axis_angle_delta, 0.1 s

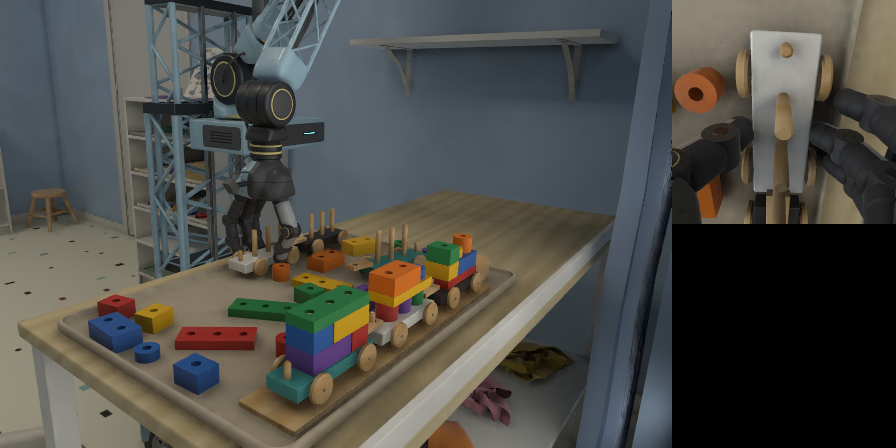R 444 -343 45, -1 0 -100, -100 6 1, 43, tips 0 -36 176, 30 48 178, 0 30 179, -30 48 178. Base. Camera 1096 -1063 357, -54 80 -26, 82 57 2

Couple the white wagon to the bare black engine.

position: 0.0 0.0 0.0; gripper: 3.0; thumb: 0.0 0.1 0.0; index: 0.0 0.0 0.0; middle: 0.0 -0.1 0.0; ring: 0.0 0.0 0.0
base: 0.0 0.0 0.0
